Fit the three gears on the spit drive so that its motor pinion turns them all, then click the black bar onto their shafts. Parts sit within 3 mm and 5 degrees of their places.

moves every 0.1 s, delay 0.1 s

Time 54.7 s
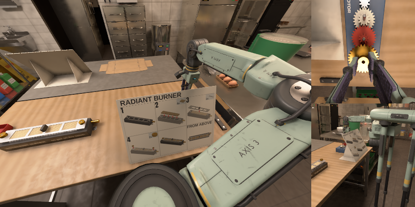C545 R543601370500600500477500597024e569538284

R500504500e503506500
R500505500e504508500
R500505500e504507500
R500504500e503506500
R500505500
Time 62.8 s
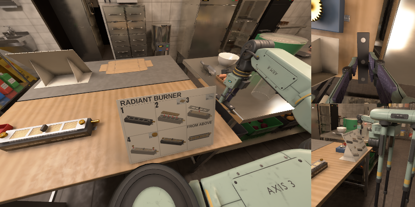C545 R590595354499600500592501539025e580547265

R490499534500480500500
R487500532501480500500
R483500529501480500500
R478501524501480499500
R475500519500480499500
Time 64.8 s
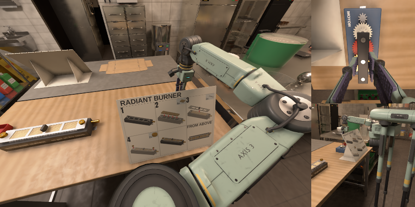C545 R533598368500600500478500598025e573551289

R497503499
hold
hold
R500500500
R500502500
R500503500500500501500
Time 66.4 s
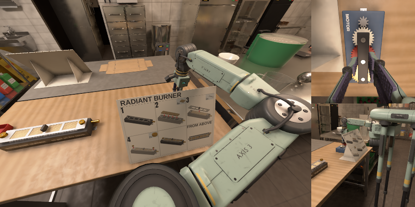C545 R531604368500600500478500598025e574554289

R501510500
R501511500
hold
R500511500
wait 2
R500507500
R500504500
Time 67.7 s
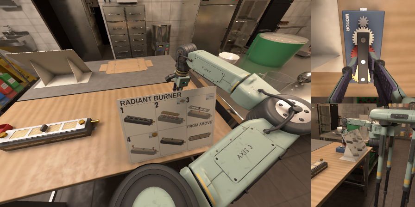C545 R531604368499600500478500598025e574554288

R500499500500500500500
hold
hold
hold
R500500500
hold
hold
hold
R500500500500500500524
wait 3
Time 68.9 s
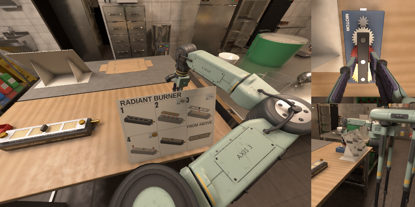C545 R531604368499600500478500598041e574554289

hold
hold
R500497500
R500487500
R500474501499500501500
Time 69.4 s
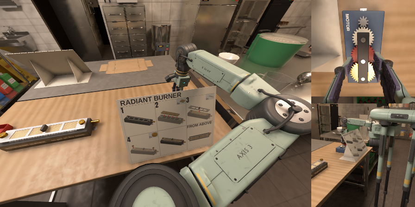C545 R531602368499600500478500598049e574553288

R499461503
R497454508500500500500
R495454518
R494460525
R495471523
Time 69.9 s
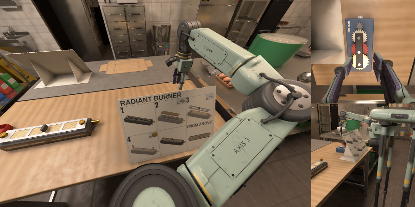C545 R530583373499600500478500598049e569546292

R496482516
R498490509
hold
hold
hold
hold
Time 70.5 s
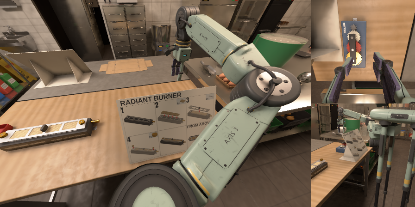C545 R529576379499600500478500598049e562542299

hold
R501501501
hold
R501501500
hold
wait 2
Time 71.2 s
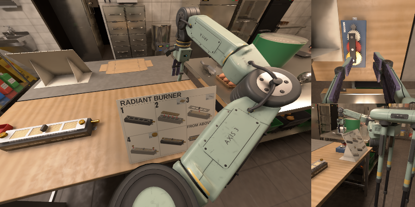C545 R529576379499600500478500598049e562542299

hold
hold
hold
hold
hold
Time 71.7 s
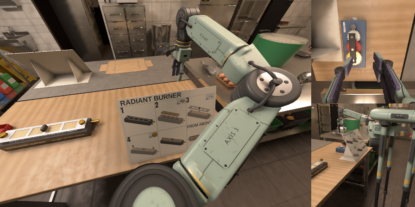C545 R529576379499600500478500598049e562542299

hold
hold
hold
hold
hold
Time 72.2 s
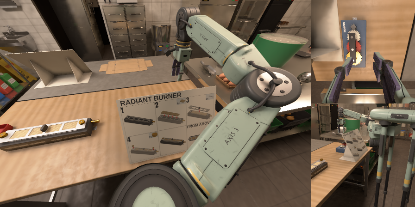C545 R529576379499600500478500598049e562542299

done
